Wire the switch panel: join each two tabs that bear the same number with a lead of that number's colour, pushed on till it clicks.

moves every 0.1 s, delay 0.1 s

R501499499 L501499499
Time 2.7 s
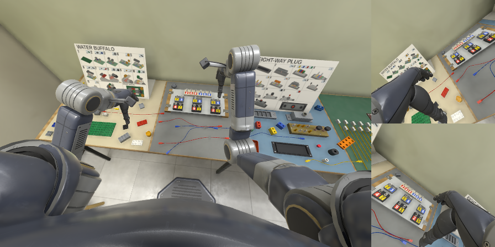C560 R537608363500600500510500599096t515488623i521606624m504606625r487607622l472604602e547615288 L441613333500600500490500401096t515512623i521394624m504394625r487393622l472396602e398612264

Lm500502500
Li498500500m500519499r500511501l500502501
Li496500500m500544485r500542494l502524507
Li495500500m501556462r502564467l506554496
Lm502543456r503552448l507562468
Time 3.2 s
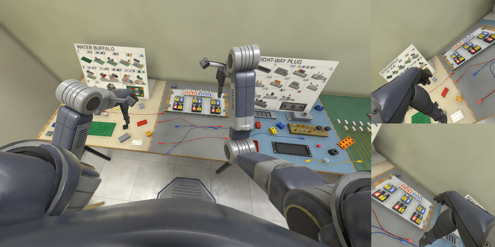C560 R537608363500600500510500599096t515488623i521606624m504606625r487607622l472604602e547615288 L441613333500600500490500401087t515512623i518395624m504426618r487421621l473409608e398612264

Li498500500m502519468r502525453l504539454
Lr501504475l501512464
Lm501501494l500500485
Lm500500495r500500497l501500497
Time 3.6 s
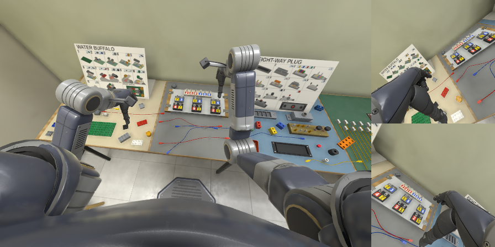C560 R537608363500600500510500599096t515488623i521606624m504606625r487607622l472604602e547615288 L441613333500600500490500400072t515512623i516395624m506456579r490460568l478461564e398612264

Rm500498500 Ll501500496
Ri498500500m500481499r500489501l500498501 Ll501500498
Ri496500500m500456485r500458494l502476507
Ri495500500m502444462r502436467l506446496 Ll500500499
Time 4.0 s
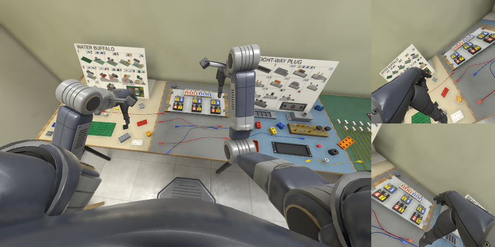C560 R537608363500600500510500599093t515488623i519606624m504585623r487592623l472598605e547615288 L441613333500600500490500401072t515512623i516395624m506456574r490460566l479461561e398612264

Rm502457456r503448447l507438468
Ri498500500m502481468r502475456l504461454
Rr501496478l502488462
Rm500499494l500501483
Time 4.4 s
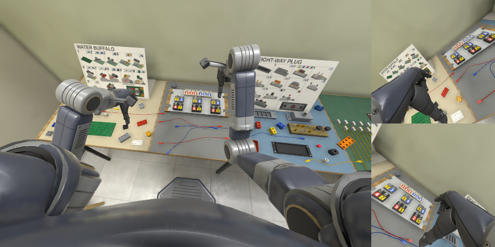C560 R537608363500600500510500599072t515488623i516604624m506544580r490540572l478538570e547615288 L441613333500600500490500401072t515512623i516395624m506456574r490460566l478461560e398612264

Rm500500495r500501495l501500494
hold
R501496500502500501500
R503492503504500501500e507498503
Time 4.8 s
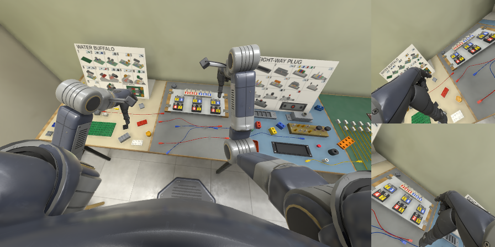C560 R537607363500600501510499599072t515488623i516605624m506544574r490540567l479539560e547615288 L442613333500600500490500401072t515512623i516395624m506456574r490460566l478461560e398612264

R505487505505500501500e512496505
R506481507507500502500e515495507
R507477508509499502500e520494507
R508475508510499502500e525493507
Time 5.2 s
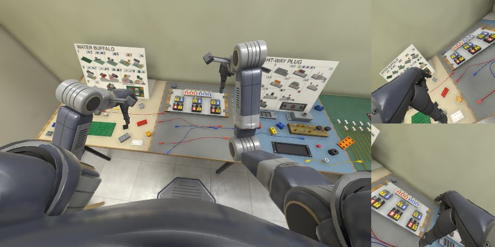C560 R540600367498599511510489599072t515488623i516605624m506544574r490540567l479539560e554613291 L442613333500600500490500401072t515512623i516395624m506456574r490460566l478461560e398612264

R509472507511499503500e529491506
R510472505511498503500e533490505
R510474503510497502500e537489502
R510478500509497501500e540488499
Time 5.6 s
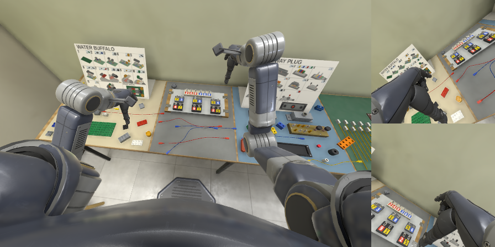C560 R543589370495597525508476597072t515488623i516605624m506544574r490540567l479539560e564610293 L441613333500600500490500401072t515512623i516395624m506456574r490460566l478461560e398612264

R510482497508496501500e542487495
R511488493505496501500e544486491
R511495489503496501500e545484486
R511503486500497502500e545484481
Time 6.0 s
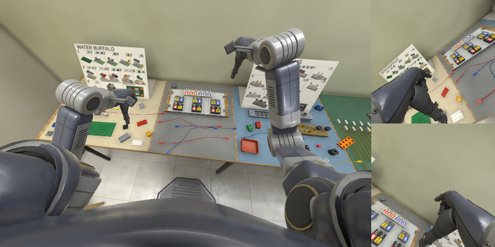C560 R547583369492594534503466594072t515488623i516605624m506544574r490540567l479539560e582604291 L441613333500600500490500401072t515512623i516395624m506456574r490460566l478461560e398612264

R512510484497497502500e543484477
R513517481495498502500e540484474
R514522478493499503500e537484471
R514525476491500504500e533484469
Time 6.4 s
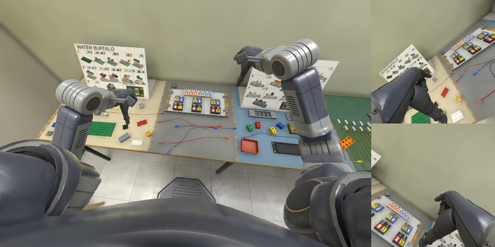C560 R552588362488595529501471596072t515488623i516605624m506544574r490540567l479539560e601597281 L441612333500600500490500401072t515512623i516395624m506456574r490460566l478461560e398612264

R514526474490501505500e528484468
R513526473489502505500e523485470
R512525474489502505500e519486472
R511523476490503505500e515487474
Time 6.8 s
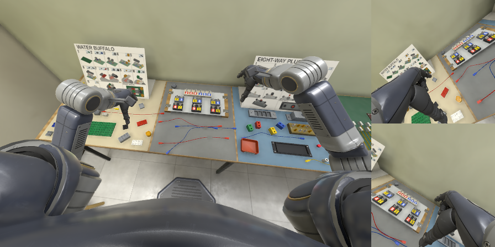C560 R557600350482597515504486599072t515488623i516605624m506544574r490540567l479539560e614590267 L441612333500600500490500401072t515512623i516395624m506456574r490460566l478461560e398612264

R509519478492503505500e511490477
R507515482493503504500e509492482
R505511486494502503500e506493488
R503506491497501502500e503495493
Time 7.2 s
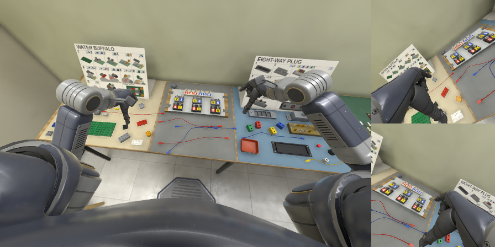C560 R561608341475597504509498600072t515488623i516605624m506544574r490540567l479539560e619586256 L441612333500600500490500400072t515512623i516395624m506456574r490460566l478461560e398612264

R501502496
hold
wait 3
R500499498
hold
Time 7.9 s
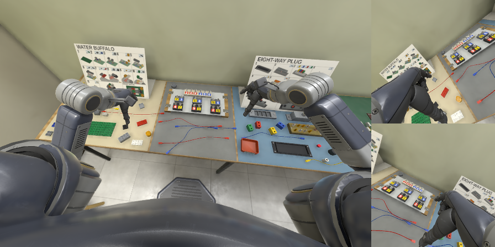C560 R561609340474597503510500600072t515488623i516605624m506544574r490540567l479539560e620585254 L441612333500600500490500401072t515512623i516395624m506456574r490460566l478461560e398612264

R499499498
hold
hold
Rt500502500i500499500 L501505502500499500500t500498500i500501500
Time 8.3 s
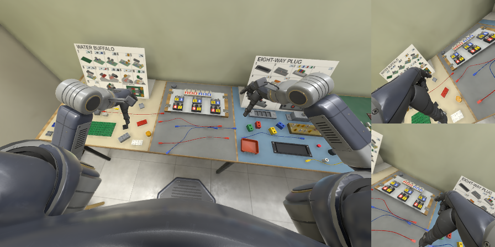C560 R561609339474597503510500600072t515488623i516605624m506544574r490540567l479539560e620585254 L441612333500600500490500401072t515512623i516395624m506456574r490460566l478461560e398612264

Rt500510501i499491501 L503511506500498500500t500490501i500509501
Rt500513501i500489501 L506519511500497500500t500488501i500511501
Rt500514499i500485496 L509526516501496500500t500487499i499515496
Rt500512493i500486490 L512533521501494500500t500488494i499514490
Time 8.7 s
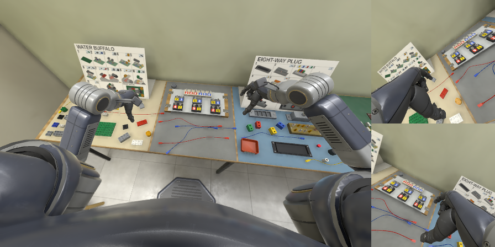C560 R561609339474597503510500600056t515498624i515595625m506544574r490540567l479539560e620585254 L443619337500600500493500400056t515502624i516405625m506456574r490460566l478461560e400614264

Rt500513485i500485483 L514538524500493500500t500487486i500515483e515509503
Rt501511485i501489487 L514540525500493500500t500488485i501511487e514508506
Rt501510489i501490493 L513540525501493500500t501489488i502510492e515508507
Rt501512495i501490498 L513541524501493500500t502488494i502510498e515508508
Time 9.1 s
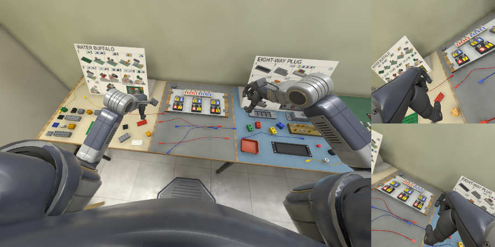C560 R561610339474597503510500600031t516514610i516577609m506544574r490540567l479539560e620585253 L449636348500600499504499400031t516486610i516423609m506456574r490460566l478461560e407619265

Rt501509498i501494500 L512541523501493500500t502485498i502512500e515506508
Rt501504499i501494500 L509543518501495500500t500495498i500502499m500500499r500499499e514506504
L506544513501496500500t500502500i500502500m500501500r500499500e513506499
Rt500499500 L504541507t500497500i500503500m500500501e511506496
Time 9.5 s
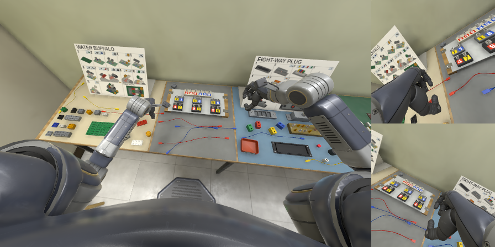C560 R561610339474597503510500600017t517523606i517568608m506544574r490540567l479539560e620585253 L454657357500600499513499401016t517475606i517432607m506456574r490460566l478461560e414622267

Rt499500500 L502535503t500501500i501506499m500500499r500500499l500500499
Rt500503500 L499526501t500493497i502512495m500500497r500500497l501500497
L499517499t500497499i500501500m500499500r500501500l501500500
Rt500502499i500497498m500500499r500500499 L499508499t500496499i500502500m500499500r500500501l501500500
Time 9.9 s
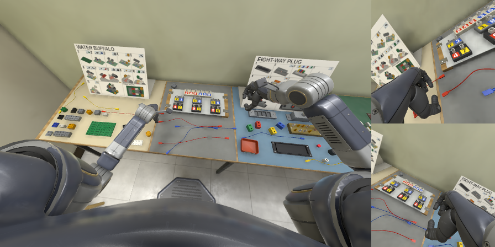C560 R561610339474597503510500600016t517525607i517567608m506544574r490540567l479539560e620585253 L455669359500600500513500401008t517472605i519441605m506457572r490460564l479461558e417624265

Rt500502500i500500499m501500500 Lt500500501i499495503m500500502r500500502l500500502
Rt500501499i500498499 L499499499t501500500i500501500l500500501
Rt500501501i500501501m500500501 Lt501500501i500498501
Rt500501500
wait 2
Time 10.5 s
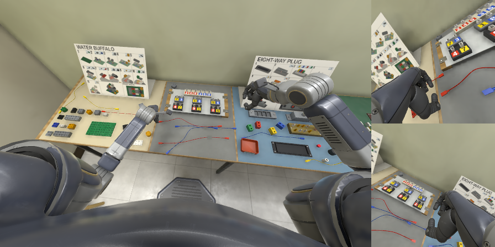C560 R561610339474597503510500600012t517528606i518566608m506543575r490540566l479539560e620585253 L455670358500600500513500401008t518470606i518437608m506457574r490460566l479461560e418624264

L499499499
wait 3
L501502499
L503506500
L506512500
L509516501
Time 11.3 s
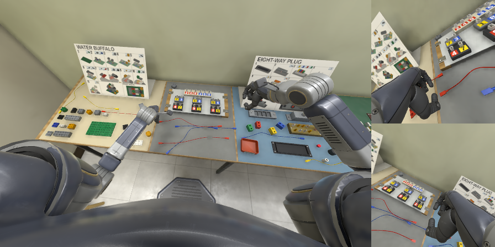C560 R561610339474597503510500600012t517528606i518566608m506543575r490540566l479539560e620585253 L456673359500600500513500401008t518470606i518437608m506457574r490460566l479461560e419625265

L510518501
L509519501
L505516500
L502512500e500499504
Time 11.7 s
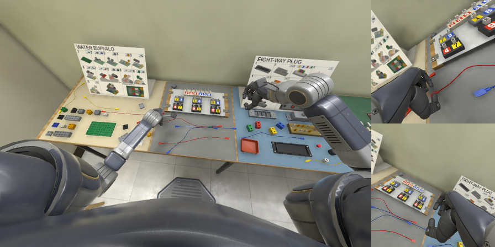C560 R561610339474597503510500600012t517528606i518566608m506543575r490540566l479539560e620585253 L460681359500600500513500401008t518470606i518437608m506457574r490460566l479461560e421626266

L501508499
L500505499
hold
hold
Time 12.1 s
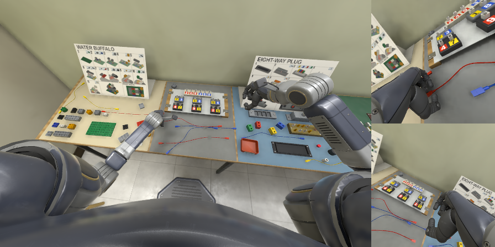C560 R561610339474597503510500600012t517528606i518566608m506543575r490540566l479539560e620585253 L460683359500600500513500401008t518470606i518437608m506457574r490460566l479461560e421625266

hold
L499500499
L499501499
L499502499
L500502499
L500502499
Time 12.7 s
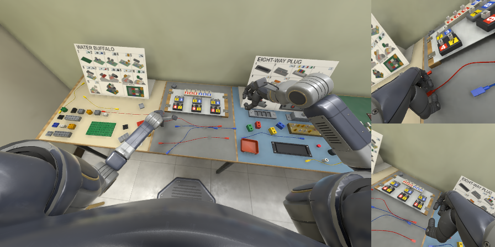C560 R561610339474597503510500600012t517528606i518566608m506543575r490540566l479539560e620585253 L460684359500600500513500401008t518470606i518437608m506457574r490460566l479461560e421626266

L499502499
L499503499t500495500i500504501
hold
Li500504501
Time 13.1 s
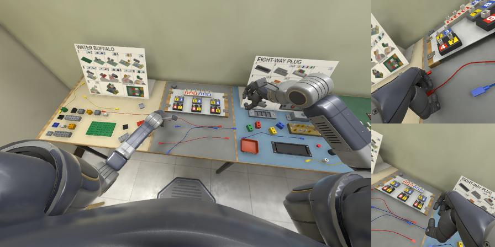C560 R561610339474597503510500600012t517528606i518566608m506543575r490540566l479539560e620585254 L460684360500600501513501401007t518469606i518438607m506457574r490460566l479461560e421626267

Li500504500
Li500504500
Lt499502500i500504500
Lt499504500i500504501
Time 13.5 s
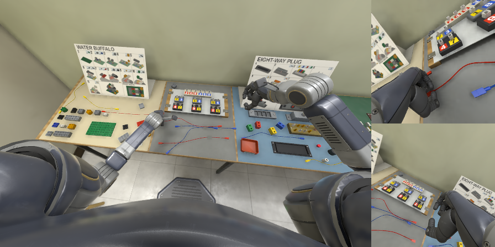C560 R561610339474597503510500600012t517528606i518566608m506543575r490540566l479539560e620585254 L460684360500600501513501401000t518464606i518442607m506457574r490460566l479461560e421626266

Li500504501
Li500504501
Li500504501
Lt501498500i500501500
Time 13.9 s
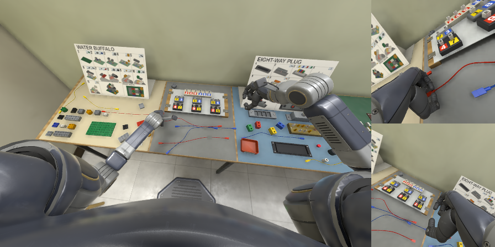C560 R561610339474597503510500600012t517528606i518566608m506543575r490540566l479539560e620585253 L460684360500600501513501401001t517468606i519446607m506457574r490460566l479461560e421626267

Lt501495499i501502499m500500498r500500498l500500498
Lt501493498i501503498m500500497r500500497l501500497
L500502498m500500497
Li500504499m500500497r500500497l501499497
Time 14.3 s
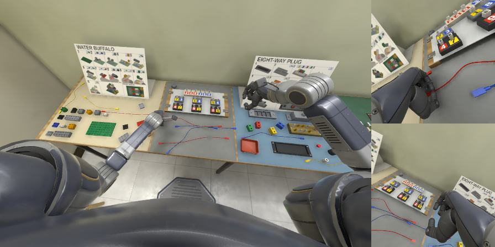C560 R561610339474597503510500600012t517528606i518566608m506543575r490540566l479539560e620585254 L460685360500600501513501401000t518465605i520448606m506457572r490460564l479461558e421626267

Lm500500497r500500497
Lt500496499m500500497l500500498
Li501505498m500500497r500500497l500500498
Lm500500497l500500498
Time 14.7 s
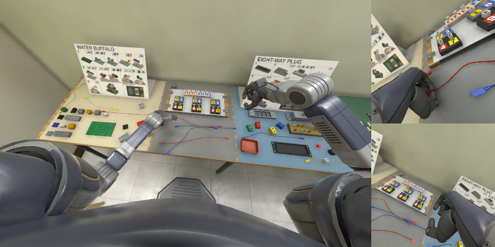C560 R561610339474597503510500600012t517528606i518566608m506543575r490540566l479539560e620585254 L460684360500600501513501401000t518464605i519448607m506457569r490460561l479460555e421626267

L500502498
L500501498m500500497r500499498l500499498
L500499498
L500497498
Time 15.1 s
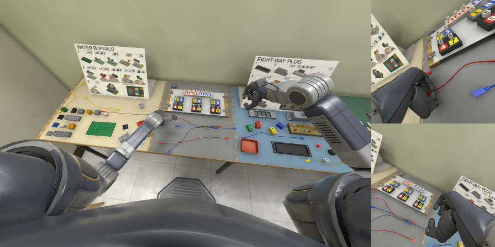C560 R561610339474597503510500600012t517528606i518566608m506543575r490540566l479539560e620585254 L460684360500600500513500401000t518464606i519448607m506457565r490459558l479460553e421626267

R500500499 L501493498t500495498i501506497m500499498r500499498l500499499
R501501499 L503490498
R502503500500500501500 L506486498500501499500
R504504501 L509483498m500499500r499498499
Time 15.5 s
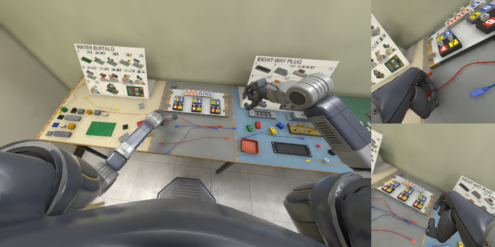C560 R561610339474597503510500600012t517528606i518566608m506543575r490540566l479539560e620585253 L461682359500600500513500401000t518464606i519449608m506456563r490459556l478459551e422626266

R505506501500500502500 L512479498500501499500
R506507501500500503500 L516475497500502499500
R507509502500500503500 L519472497500502499500e497496514
R509511503501500503500 L523469497500503498500e497494518
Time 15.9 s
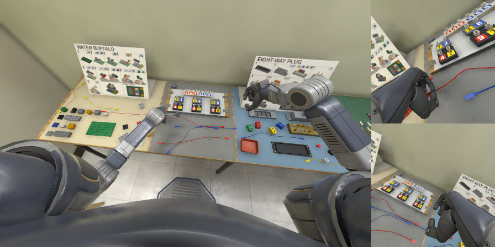C560 R564613340470595502510500600012t517528606i518566608m506543575r490540566l479539560e619588250 L468671359502600500511500401000t518464606i519449608m506455563r490457556l478458551e421625270

R510513503501501504500 L526467496500503498500e499494520
R511514504500500505500 L529465496500503498500e502493523
R513515504500500505500 L531463496500503497500e504491527
R513516504501500505500 L532462496500503497500e506489530
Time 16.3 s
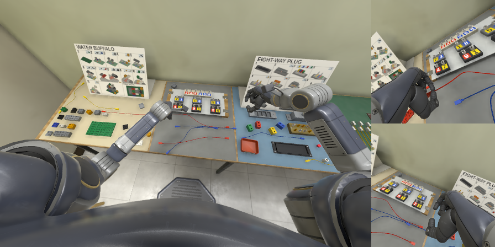C560 R568618342465594503510501600012t517528606i518566608m506543575r490540566l479539560e617592246 L478659357504600500507500400000t518464606i519449608m506455563r490457556l478458551e421623277

R512516504501500505500 L533461495500504497500e508488532
R512516504501500504500 L533461495500504497500e511486533
R511516504500500504500 L531461495500503497500e513484533
R510517504500500504500 L529460496500503497500e515482532
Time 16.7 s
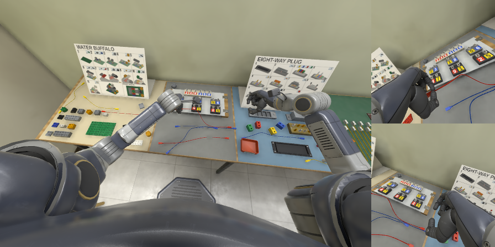C560 R574626345458590504510500600012t517528606i518566608m506543575r490540566l479539560e614597242 L495640355509600500501500400000t518464606i519449608m506455563r490457556l478458551e426615294

R509517503501500504500 L526458496500503498500e517480531
R508517502501500503500 L524457496500503498500e518478530
R506517501500500502500 L523456497500503498500e519477529
R504518501500500502500 L521455497500503498500e520475527
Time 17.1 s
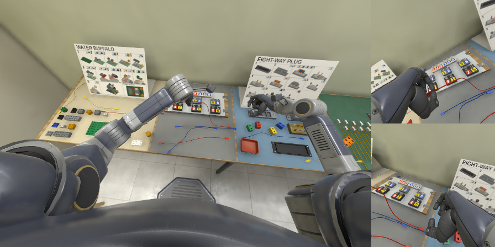C560 R577633346453588504509500600012t517528606i518566608m506543575r490540566l479539560e612600241 L505624354512599499497500400000t518464606i519449608m506455563r490457556l478458551e432609304

R503518501 L518454497500502498500t500495499i501506496e520474524
R502517500500501501500 L516454498500502498500e519473522
R500516499 L513456498500502498500e518472520
R500515499 L510460497500502498500
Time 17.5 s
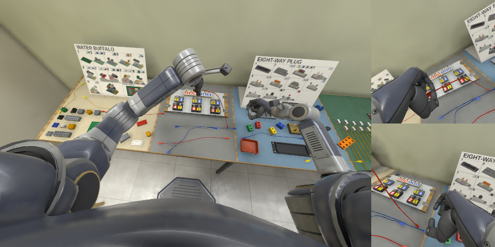C560 R579641347450587504510501600012t517528606i518566608m506543575r490540566l479539560e609604241 L514604353514599499494500400000t518464606i519449608m507455563r490457556l478458551e441597315

R499513499 L508465497
R499511499 L507469498500501499500
R499509499 L506474499500501499500
R499507499 L504479499
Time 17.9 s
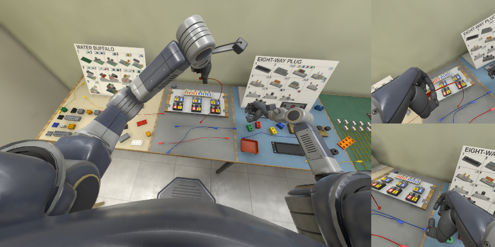C560 R579648347450587504510501599012t517528606i518566608m506543575r490540566l479539560e607606240 L519586352516599499491500400000t518464607i519448608m507455563r490457556l478458551e449585321

R499505499 L503483499500501499500i501507495
R499503499 L502488499
R499502499 L500493499
hold
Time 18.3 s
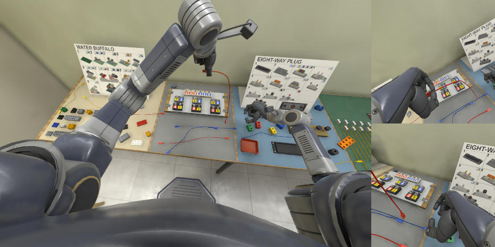C560 R579650347450587504510501599012t517528606i518566608m506543575r490540566l479539560e606607240 L521580352517599498490500400000t518464607i519448608m507455563r490457556l478458551e451582323

hold
hold
hold
hold
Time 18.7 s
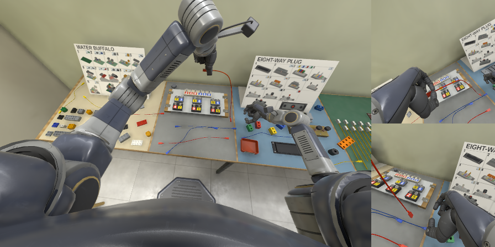C560 R579651347450587504510501599012t517528606i518566608m506543575r490540566l479539560e606607240 L521580352517598498490500400000t518464607i519448608m507455563r490457556l478458551e451582323

hold
hold
hold
hold
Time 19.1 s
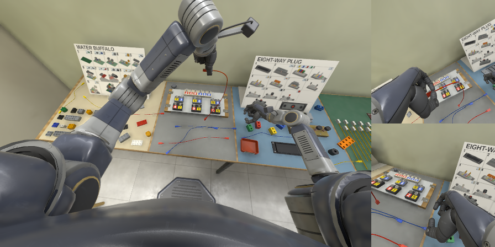C560 R579651347450587504510501599012t517528606i518566608m506543575r490540566l479539560e606607240 L521580352517598498490500400000t518464607i519448608m507455563r490457556l478458551e451582323

hold
hold
hold
hold
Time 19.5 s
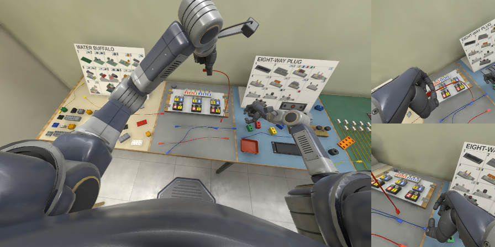C560 R579651347450587504510501599012t517528606i518566608m506543575r490540566l479539560e606607240 L521580352517598498490500400000t518464607i519448608m507455563r490457556l478458551e451582323

hold
hold
hold
hold
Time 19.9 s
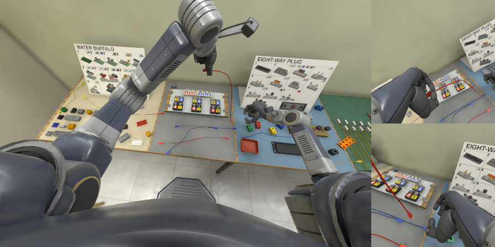C560 R579651347450587504510501599012t517528606i518566608m506543575r490540566l479539560e606607240 L521580352517598498490500400000t518464607i519448608m507455563r490457556l478458551e451582323

hold
hold
hold
hold
